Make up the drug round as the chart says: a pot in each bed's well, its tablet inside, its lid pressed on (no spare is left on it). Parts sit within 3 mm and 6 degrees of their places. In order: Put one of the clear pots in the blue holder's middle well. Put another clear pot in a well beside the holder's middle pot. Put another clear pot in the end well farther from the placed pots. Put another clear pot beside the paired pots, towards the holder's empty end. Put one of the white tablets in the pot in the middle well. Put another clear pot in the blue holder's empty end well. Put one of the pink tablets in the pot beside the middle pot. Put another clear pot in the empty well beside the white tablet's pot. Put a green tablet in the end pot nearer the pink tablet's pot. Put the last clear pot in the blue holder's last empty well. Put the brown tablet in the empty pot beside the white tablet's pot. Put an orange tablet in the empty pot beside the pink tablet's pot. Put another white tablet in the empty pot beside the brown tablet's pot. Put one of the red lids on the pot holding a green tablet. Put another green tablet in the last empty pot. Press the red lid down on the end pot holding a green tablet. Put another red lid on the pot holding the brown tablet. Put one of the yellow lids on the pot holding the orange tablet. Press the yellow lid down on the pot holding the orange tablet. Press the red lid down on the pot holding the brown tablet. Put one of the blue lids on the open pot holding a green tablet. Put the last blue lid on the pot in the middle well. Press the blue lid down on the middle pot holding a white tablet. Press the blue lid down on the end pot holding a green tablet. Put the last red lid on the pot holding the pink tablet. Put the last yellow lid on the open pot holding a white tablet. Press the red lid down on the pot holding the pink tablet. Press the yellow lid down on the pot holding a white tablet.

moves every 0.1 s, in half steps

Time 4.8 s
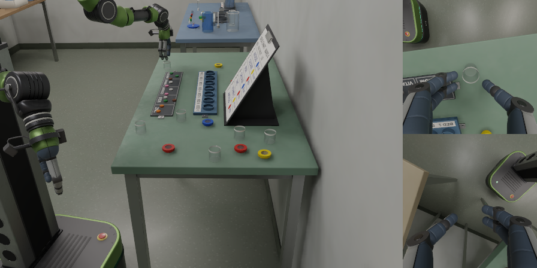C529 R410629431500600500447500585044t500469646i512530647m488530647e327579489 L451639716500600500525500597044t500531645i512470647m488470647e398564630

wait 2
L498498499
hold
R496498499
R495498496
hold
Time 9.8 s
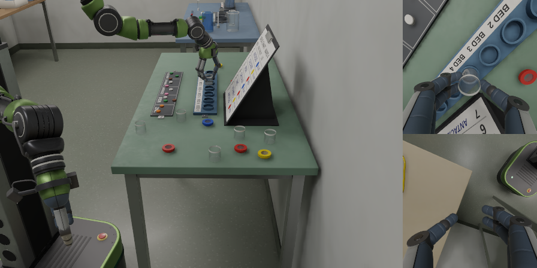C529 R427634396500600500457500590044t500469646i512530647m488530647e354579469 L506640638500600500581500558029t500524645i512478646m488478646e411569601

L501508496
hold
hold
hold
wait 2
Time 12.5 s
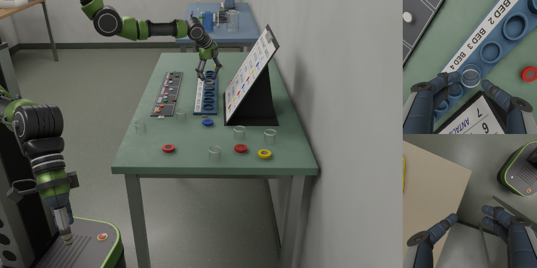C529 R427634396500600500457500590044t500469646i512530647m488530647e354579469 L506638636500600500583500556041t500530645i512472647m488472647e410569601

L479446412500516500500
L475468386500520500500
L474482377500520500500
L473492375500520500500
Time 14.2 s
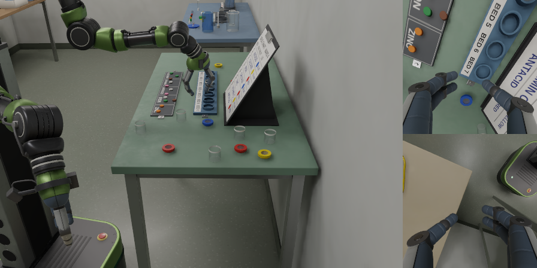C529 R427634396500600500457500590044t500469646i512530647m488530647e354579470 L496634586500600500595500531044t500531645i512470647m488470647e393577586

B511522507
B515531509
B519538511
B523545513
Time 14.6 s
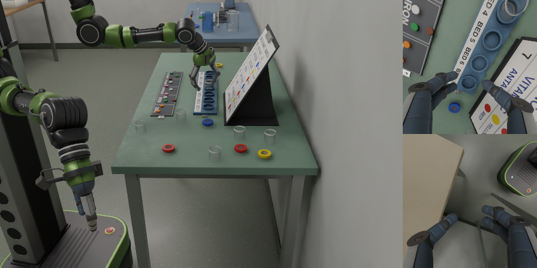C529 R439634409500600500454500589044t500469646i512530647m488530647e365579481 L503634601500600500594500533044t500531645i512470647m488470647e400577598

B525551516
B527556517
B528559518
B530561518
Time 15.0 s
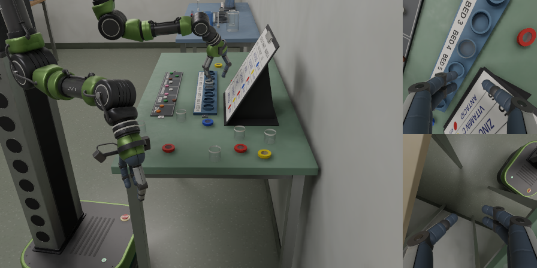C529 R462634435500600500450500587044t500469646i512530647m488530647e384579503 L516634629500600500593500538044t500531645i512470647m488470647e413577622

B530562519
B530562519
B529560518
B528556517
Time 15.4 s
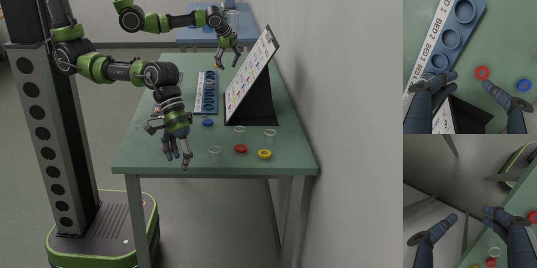C529 R486634466500600500445500584044t500469646i512530647m488530647e404579528 L529634663500600500590500543044t500531645i512470647m488470647e426577649

B526552516
B523547514
B519540512
B516532510
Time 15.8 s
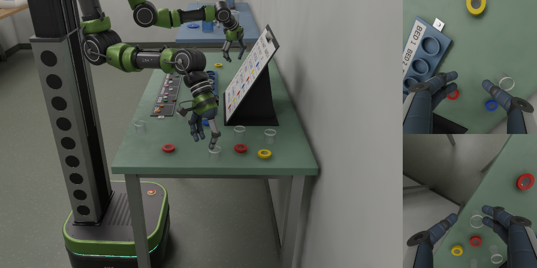C529 R503634491500600500442500581044t500469646i512530647m488530647e418579549 L538635689500600500588500547044t500531645i512470647m488470647e436577671

B512524508
B508515505
B503507502
hold
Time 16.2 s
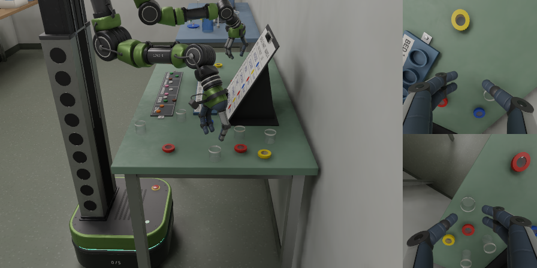C529 R509634500500600499440500580044t500469646i512530647m488530647e424579557 L541634699500600499588500548044t500531645i512470647m488470647e439577679

R496500495
hold
hold
hold
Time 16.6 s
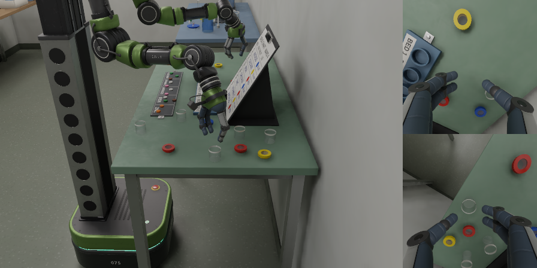C529 R509634499500600500440500580044t500469646i512530647m488530647e423579557 L540634698500600500588500548044t500531645i512470647m488470647e439577678

R503514499
R502532494
R500548493
R498552496
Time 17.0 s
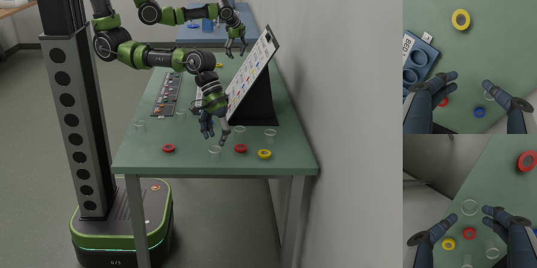C529 R509639498500600500440500580044t500469646i512530647m488530647e424579556 L540634699500600500588500548044t500531645i512470647m488470647e439577679

R498550499
R497542501
R499530502
R499520502
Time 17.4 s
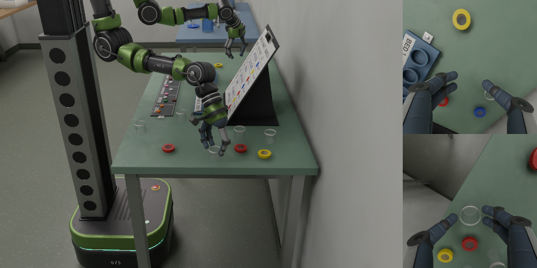C529 R509647498500600500440500580044t500469646i512530647m488530647e425579556 L540634698500600500588500548044t500531645i512470647m488470647e439577679

R499512502
hold
hold
hold
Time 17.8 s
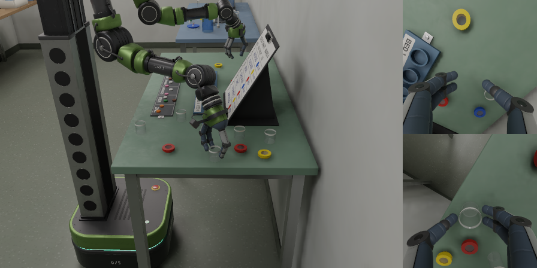C529 R509649498500600500440500580044t500469646i512530647m488530647e425579556 L540634698500600500588500548044t500531645i512470647m488470647e439577679

hold
hold
R497498501
hold
R497496501
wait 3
R497500501t500505500i500496500m500496500 L517486496
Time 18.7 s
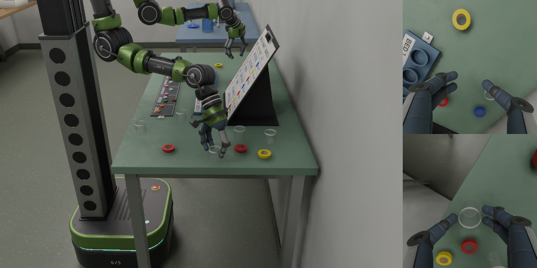C529 R509648498500600500440500580044t500469646i512530647m488530647e425579556 L540634698500600500588500548044t500531645i512470647m488470647e439577679

Rt500506500i500495500m500495500 L540476490
Ri500495500m500495500 L567476484500498500500
R500500500t500506500i500495500m500495500 L584490481
Rt500506500i500495500m500495500 L588512481
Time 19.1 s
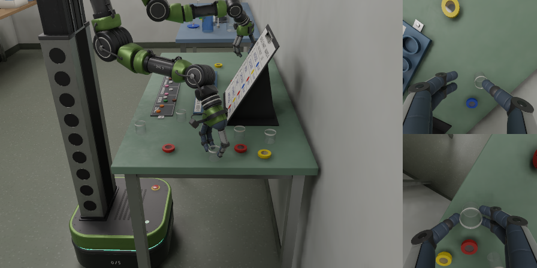C529 R509649498500600500440500580032t500476646i512525647m488524647e425579556 L552631696500600500587500549044t500531645i512470647m488470647e449574679

R499494502t500501500i500499500m500495500 L581530481
R497470512500496500500t500503498i500498499m500498499 L555544485498498499500
R496444528499492502500t500507497i500495498m500496498 L529546492
R496440562500486500500t500509497i500494498m500495498 L508538498
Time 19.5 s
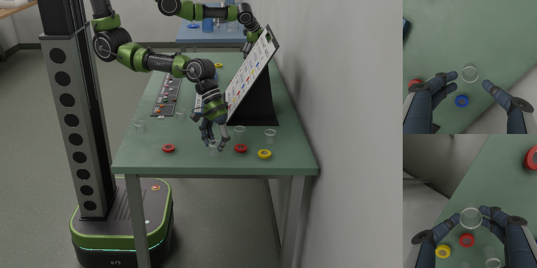C529 R509643501500600499438500579030t500477645i512524646m488524646e424579557 L562639693499600499587501550044t500531645i512470647m488470647e462567679

R495458597500484500500t500506499i500495499m500496499 L500524500501500498500
R492480619500480500500t500507499m500495499 L496512502
R495492625500480500500t500507498i500494499m500494499
R495498625502480501500t500508497i500493498
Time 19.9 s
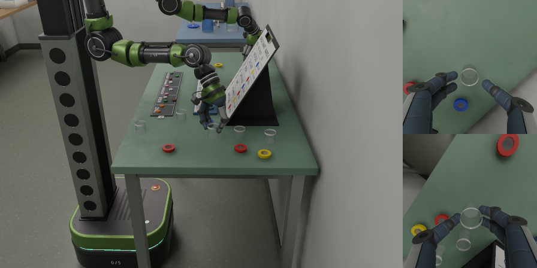C529 R509639522500600499429501571030t500477645i512524647m488524647e415580563 L562642693500600500587500550044t500531645i512470647m488470647e463567679

R495500625502480501500m500493498
R495500625502480501500
R494500627503480499500t500507498 L498498499
R494500627503480499500
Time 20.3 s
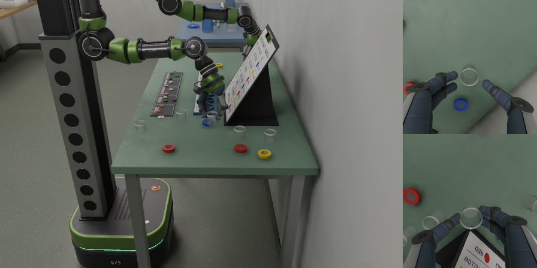C529 R508639544500600499421500561029t500477645i512524646m488523646e409580565 L562642693500600500587500550044t500531645i512470647m488470647e463567679

R494498627503480499500
R495500625502480501500
R495500625502480501500
R495500625502482501500
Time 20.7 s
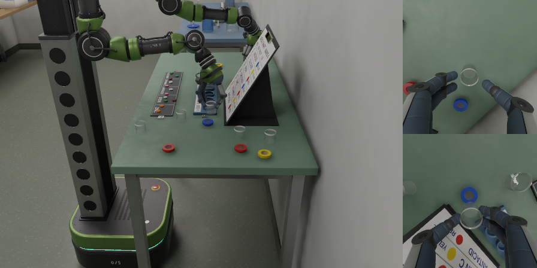C529 R507639567499600499414500551029t500477645i512524646m488523646e407580565 L562642693500600500587500550044t500531645i512470647m488470647e463567679

R495498625503482499500
R494498627503480499500
R494500627503480499500
R494500627502480501500
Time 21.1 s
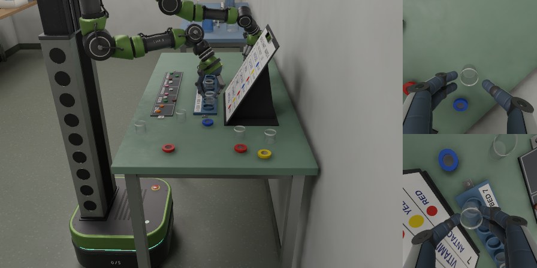C529 R507639590500600499409500541029t500477645i512524646m488523646e410581565 L562642693500600500587500550044t500531645i512470647m488470647e463567679

R495498625500480500500
R495500625502480501500
R496500621503480499500
R496504605503484499500
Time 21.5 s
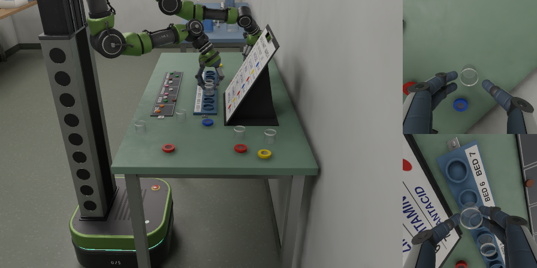C529 R506640612500600499404500529029t500477645i512524646m488523646e416580569 L562642693500600500587500550044t500531645i512470647m488470647e463567679

R494508582502486501500
R496514550
R498514522
R498510503
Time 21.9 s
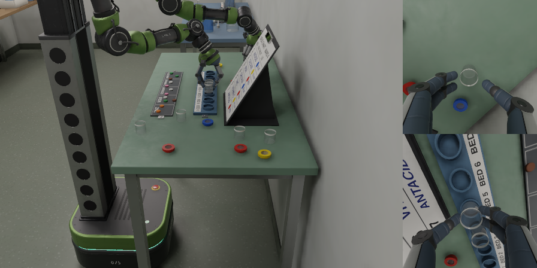C529 R506642621499600499403499525029t500477645i512524646m488523646e420580573 L562642694500600500587500550044t500531645i512470647m488470647e463567679

R498504499501500498500
hold
hold
R497498498
R497500498 L498502499
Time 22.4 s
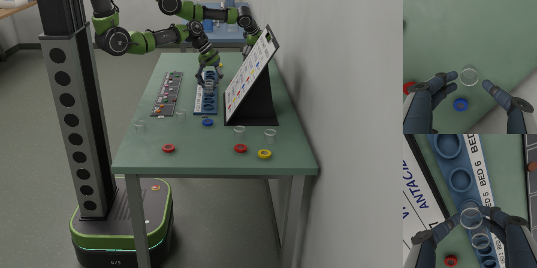C529 R506642621500600500403500525029t500477645i512524646m488523646e420580573 L562642693500600500587500550044t500531645i512470647m488470647e463567679

R498506499 L498518499
R498514499 L497534501
R500516500 L496538500
R498514499 L497530501
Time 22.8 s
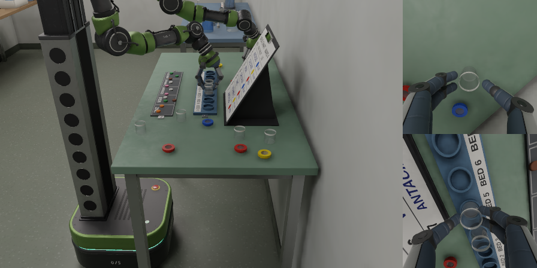C529 R506644621500600500403500525029t500477645i512524646m488523646e421580573 L562647694500600500587501550044t500531645i512470647m488470647e464566679

R498510499
R498504499501500498500
hold
L497498498
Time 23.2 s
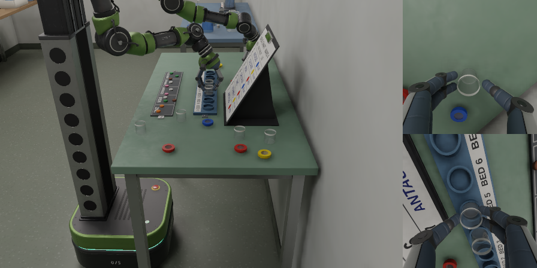C529 R506646621500600500403500525029t500477645i512524646m488523646e420580573 L562649694500600500587500550044t500531645i512470647m488470647e465565679

hold
hold
hold
R499498497
hold
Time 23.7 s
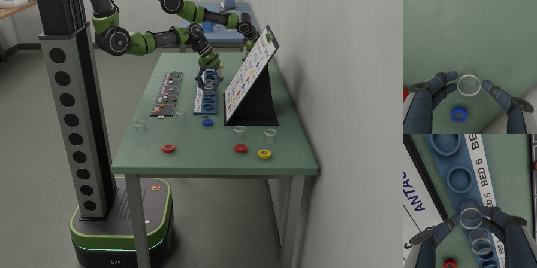C529 R506646621500600500403500525029t500477645i512524646m488523646e420580573 L562649694500600500587500550044t500531645i512470647m488470647e465565679

hold
hold
R497500498t500503499i500496499m500497499 L498498499t500496500i500505500m500505500
Rt500501500i500499500m500500501 L498500499
Rt500499500i500502500m500502500 Lt500496500i500505500m500505500
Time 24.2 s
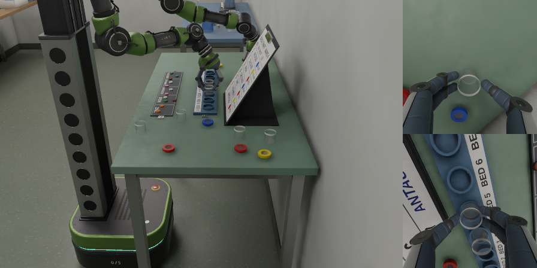C529 R506646620500600500403500525030t500477645i512524646m488524646e420580573 L562649694500600500587500550038t500528645i512473647m488473647e465565679

R499496497t500497500i500503500m500503500 Lt500496500i500505500m500505500
R497470493t500496500i500504500m500504500 Lt500496500i500505500m500505500
R492444483t500494500i500505500m500505500 L496492500t500501500i500505500m500505500
R475442453i500503500 L491464499t500498499i500502499m500502499
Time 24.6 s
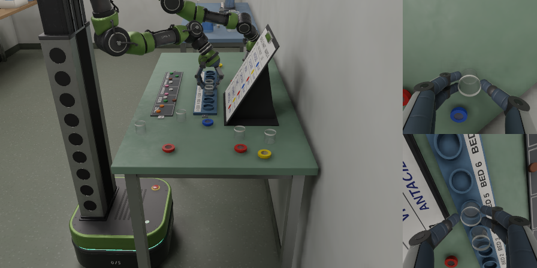C529 R506641619500600500403500525039t500472645i512528646m488528647e419580572 L562649694500600500587500550032t500526645i512477647m488477647e465565679

R457460422m500502500 L476436496501502498500t500494498i500503498m500503498
R445478400 L442436491t500489497i500505498m500504498
R442488391 L403458485500504500500t500491498m500505499
R442494391 L377482480500504500500m500506499
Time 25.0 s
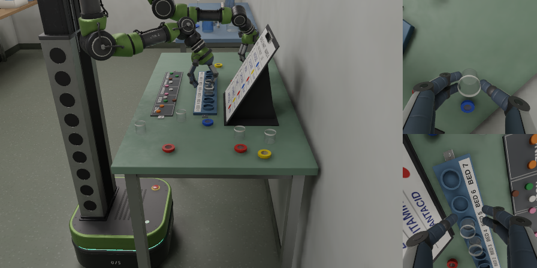C529 R498636604500600500403500525043t500469645i512530646m488530647e407580563 L554640693500600500587500549030t500524645i512477646m488477646e452572678

R442498391 L369494482500504500500i500506498
R444500392 L369500482500504500500
R445502393 L368502484499504502500
R445506393 L369500482499506502500
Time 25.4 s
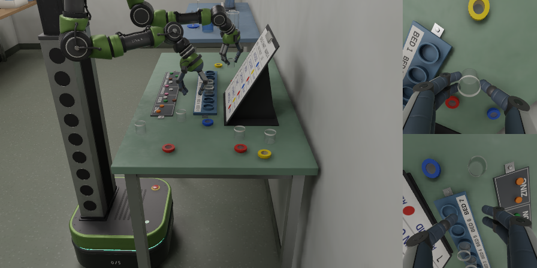C529 R488636585500600501403500524043t500469645i512530646m488530647e390578557 L531639689501600500589499546030t500524645i512477646m488477646e428579676

R445510398 L371502483
R454518413 L388506485500504500500
R464522434 L412512488
R480522461 L449514493
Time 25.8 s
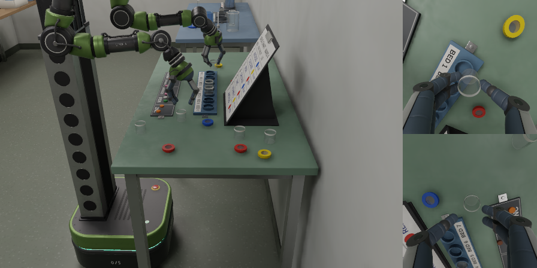C529 R480639569500600501403500524043t500469645i512530646m488530647e378575560 L510640687501600500590499544030t500524645i512477646m488477646e408580675

R492520483 L478516498
hold
R500506500 L500508500
hold
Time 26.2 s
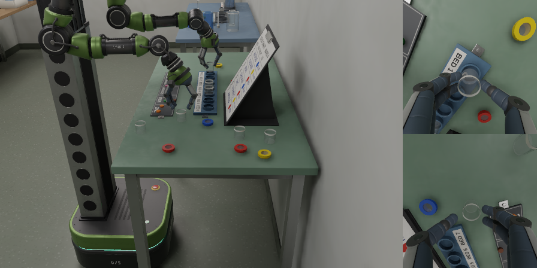C529 R479641566500600500403500524043t500469645i512530646m488530647e377574561 L508642686501600500590499544030t500524645i512477646m488477646e406580675

hold
hold
hold
hold
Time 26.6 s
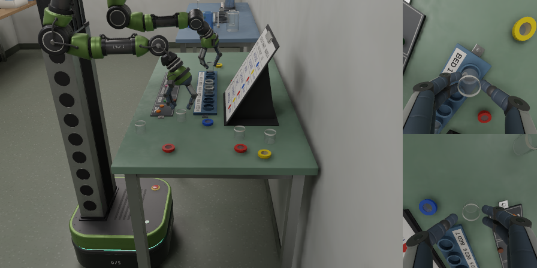C529 R479641566500600500403500525043t500469645i512530646m488530647e376574561 L508642686501600500590499544030t500524645i512477646m488477646e406580675

R498508503 L498500503
R497518505 L498504506
R497530505 L498510506
R496534502 L498516503
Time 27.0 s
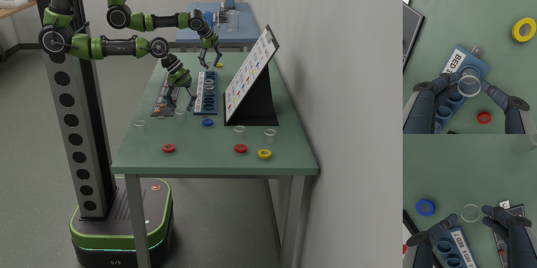C529 R478644567500600500403500525043t500469645i512530646m488530647e377574561 L508643687501600500590499544030t500524645i512477646m488477646e406580675

R497532501 L497516501
R498524499 L497512501502500501500
L497508501
hold
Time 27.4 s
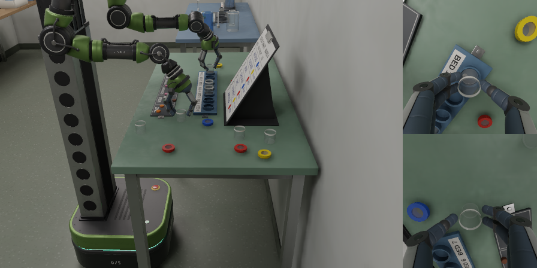C529 R478649567500600500403500525043t500469645i512530646m488530647e377575561 L508646687500600500590500544030t500524645i512478646m488477646e406580675

L499502502t500496499i500503500m500505499
hold
hold
Lm500504499
